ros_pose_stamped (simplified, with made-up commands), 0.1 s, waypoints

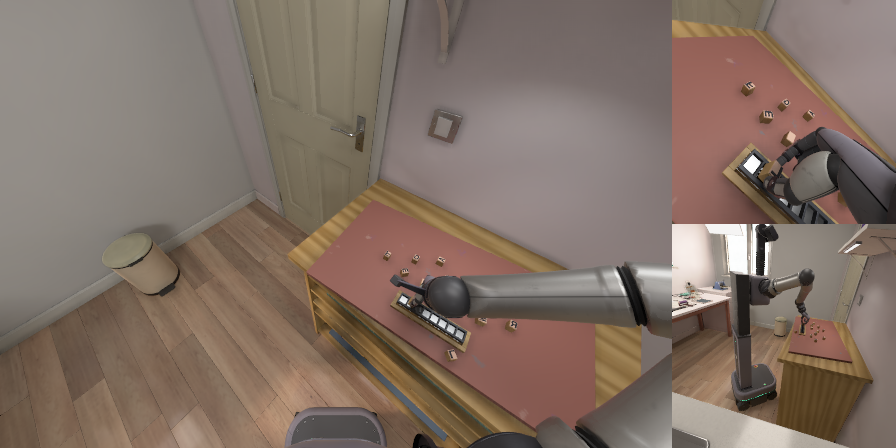R 385 -202 919, -4 23 -97, 79 -59 -17, 8, tips 13 26 104, 13 55 105, 5 37 56, -9 35 50. Base. Head 0 48. Camera 129 -2 1486, 67 0 -74, 0 -100 0
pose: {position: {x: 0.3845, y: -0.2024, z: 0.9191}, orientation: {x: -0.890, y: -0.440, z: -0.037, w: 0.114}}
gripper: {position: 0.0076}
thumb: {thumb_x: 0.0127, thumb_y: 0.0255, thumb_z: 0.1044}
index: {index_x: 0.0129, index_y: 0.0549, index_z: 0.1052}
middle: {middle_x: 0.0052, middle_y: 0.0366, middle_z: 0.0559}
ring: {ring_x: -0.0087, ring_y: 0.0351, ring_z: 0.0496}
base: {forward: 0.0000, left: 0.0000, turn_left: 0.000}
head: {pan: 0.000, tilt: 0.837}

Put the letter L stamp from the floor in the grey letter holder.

pose: {position: {x: 0.3864, y: -0.2037, z: 0.9174}, orientation: {x: -0.891, y: -0.441, z: -0.021, w: 0.107}}
gripper: {position: 0.0000}
thumb: {thumb_x: 0.0129, thumb_y: 0.0282, thumb_z: 0.1036}
index: {index_x: 0.0133, index_y: 0.0518, index_z: 0.1044}
middle: {middle_x: 0.0052, middle_y: 0.0367, middle_z: 0.0580}
ring: {ring_x: -0.0087, ring_y: 0.0346, ring_z: 0.0517}
base: {forward: -0.0002, left: -0.0008, turn_left: 0.000}
head: {pan: 0.000, tilt: 0.844}
